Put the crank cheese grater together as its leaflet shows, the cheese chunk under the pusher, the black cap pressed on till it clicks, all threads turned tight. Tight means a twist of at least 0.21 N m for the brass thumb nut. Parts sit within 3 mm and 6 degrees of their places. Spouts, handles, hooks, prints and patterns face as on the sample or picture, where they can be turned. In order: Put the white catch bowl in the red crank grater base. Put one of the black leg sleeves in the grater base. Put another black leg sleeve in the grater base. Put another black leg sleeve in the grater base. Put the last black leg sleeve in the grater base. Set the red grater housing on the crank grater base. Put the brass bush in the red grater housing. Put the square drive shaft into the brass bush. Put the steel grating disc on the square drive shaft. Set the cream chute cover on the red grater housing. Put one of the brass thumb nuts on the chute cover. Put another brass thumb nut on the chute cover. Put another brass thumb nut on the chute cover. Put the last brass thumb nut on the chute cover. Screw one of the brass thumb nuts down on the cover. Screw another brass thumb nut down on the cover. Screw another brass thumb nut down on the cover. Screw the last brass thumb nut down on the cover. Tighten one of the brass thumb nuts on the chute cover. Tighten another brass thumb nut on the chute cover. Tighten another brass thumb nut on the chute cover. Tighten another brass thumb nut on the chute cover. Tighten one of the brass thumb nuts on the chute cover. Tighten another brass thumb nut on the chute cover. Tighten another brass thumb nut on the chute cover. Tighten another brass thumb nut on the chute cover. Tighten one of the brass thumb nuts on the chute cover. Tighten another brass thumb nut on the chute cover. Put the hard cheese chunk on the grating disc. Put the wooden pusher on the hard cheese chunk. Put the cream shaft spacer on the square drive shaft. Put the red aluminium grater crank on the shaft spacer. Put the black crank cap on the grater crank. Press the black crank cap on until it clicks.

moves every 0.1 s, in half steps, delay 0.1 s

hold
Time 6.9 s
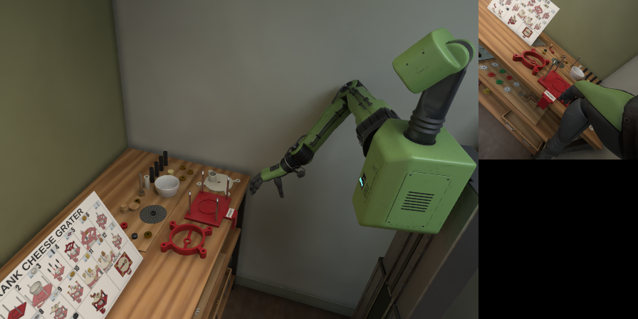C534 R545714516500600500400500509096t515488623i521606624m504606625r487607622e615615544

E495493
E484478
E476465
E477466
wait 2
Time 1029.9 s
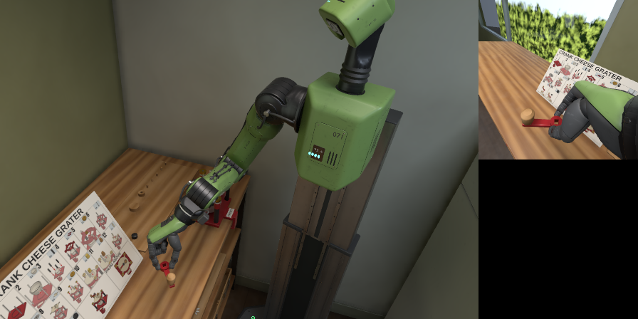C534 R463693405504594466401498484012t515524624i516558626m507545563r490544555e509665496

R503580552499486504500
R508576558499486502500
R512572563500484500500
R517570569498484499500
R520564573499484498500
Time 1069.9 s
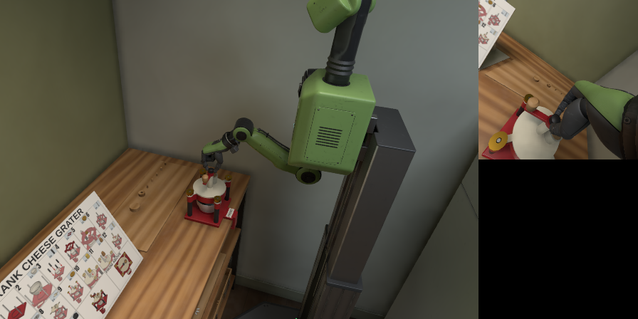C534 R488691521499600502405498531008t516530624i516562626m507545563r490543556e577675508

hold
Rt501506499i501494499
Rt501500500i500499500
Rt500498500i500501500
Rt500497500i500502500
Rt500496500i500504500
Rt500493500i500509499m500500502r500499502
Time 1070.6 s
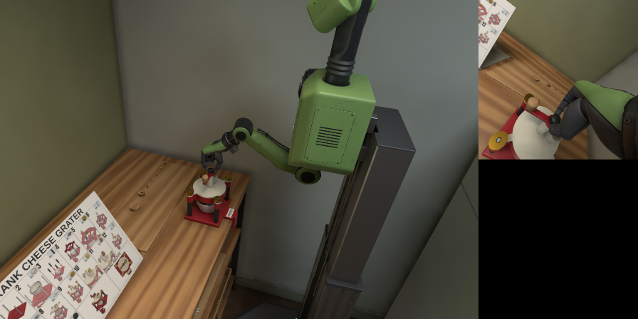C534 R488692521499600502405499531012t516527624i516564626m507545563r490543556e578675508

Rt499495500i499508499m500499506r500499505
Ri499505500r500499505
Rm500500506r500499505
Rm500500506r500499505
R500492500r500499504
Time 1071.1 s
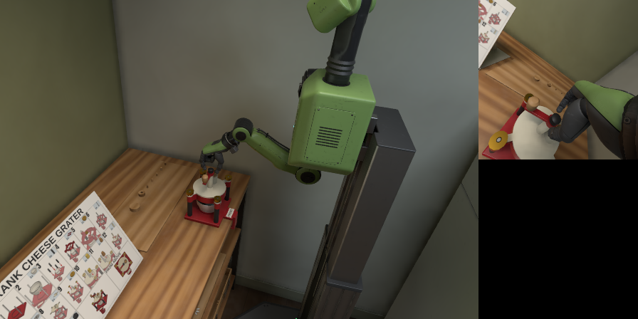C534 R488692521499600502405498531022t515522624i515572626m507544570r490542562e578675508

R500478500r500499503
R500472500497504500500
R498480499496506499500
R498490499497506498500
R501496498497504498500
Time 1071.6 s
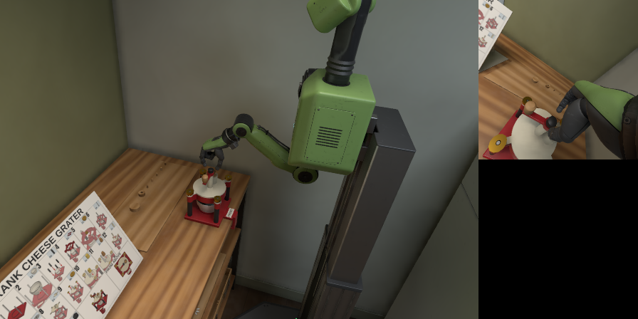C534 R488687521499600501406499533022t515521624i515572626m507544574r490540566e575675508

hold
hold
R500500500
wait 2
Rt500505500i500493500
hold
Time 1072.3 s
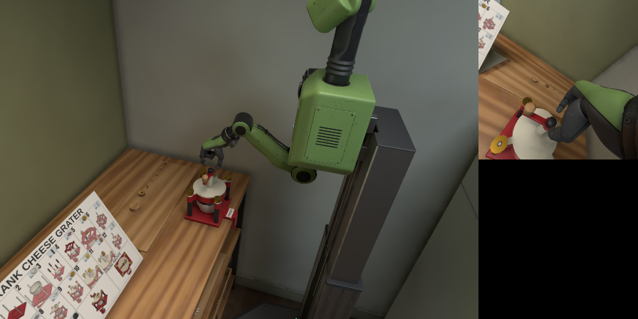C534 R488687521500600500406500535021t515522624i515572626m507544574r490540566e574675509

Rt500505500i500493500
Rt500504500i501493500
Rt500504500i501493500
Rt500504500i501493500
Rt500504500i501493500
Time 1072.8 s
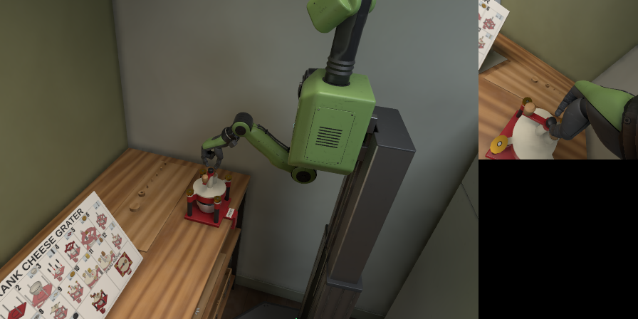C534 R488687521500600500406500535009t515528624i516561626m507544574r490540566e574675509

Rt500505500i501493500
Rt500505500i501493499
Rt499505500i500495499
Rt500505500
Rt500505500
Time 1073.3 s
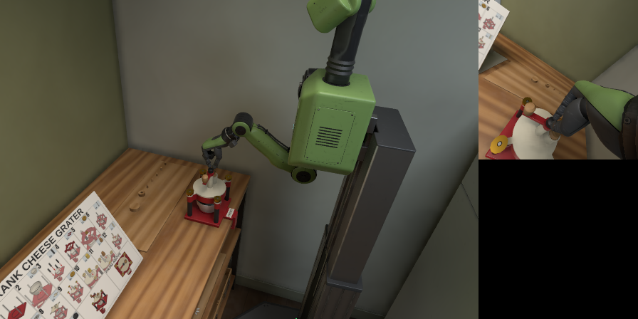C534 R488687521500600500406500535000t515536625i517551626m507544574r490540566e574675509

R500502500t500505500
R500508500
R500512500t501509497i502491497
R500512500t501505498i501494498m500500497r500500497
R500514500500498500500t501508497i502490497
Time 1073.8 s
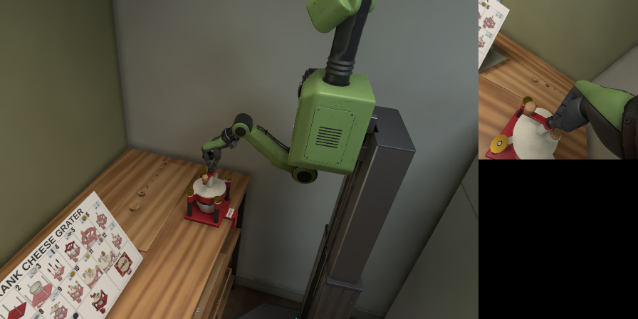C534 R488688521500600500406500535000t515540625i517551625m507544574r490540566e575675508

R500520500i501491497m500500497
R501524498
R502528501
R502530501
hold
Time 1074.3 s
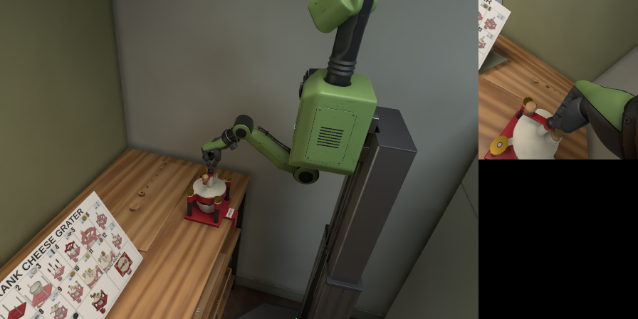C534 R487688520498600500406498534000t514539624i517550625m507544570r490540563e575675508

hold
hold
R502520504
R502508504
R500500503500502497500
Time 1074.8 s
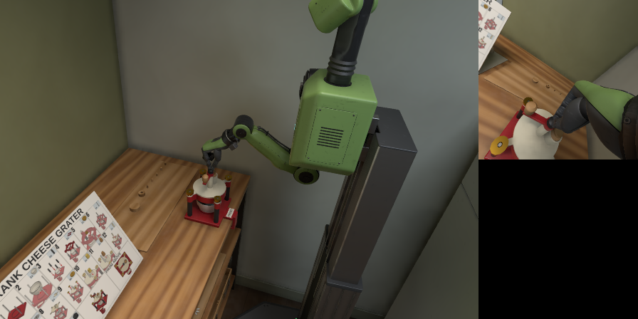C534 R488688520498600500406499534000t514539624i517550625m507544570r490540563e575675508

R500494503
R502492501
Rt501507498i501495498
Rt501508498i501494498m500500501
Rt501507498i501496499
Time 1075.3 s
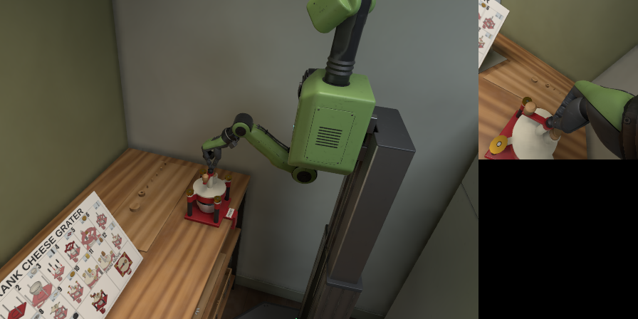C534 R488687521500600500406500535000t515539625i517549625m507544570r490540563e574675509

Rt501506498i500498499r500500501
Rt501509497i501495498m500500501
Ri501494498
Rt501506498i500499499
Rt500495499i498513502m500500502r500500501
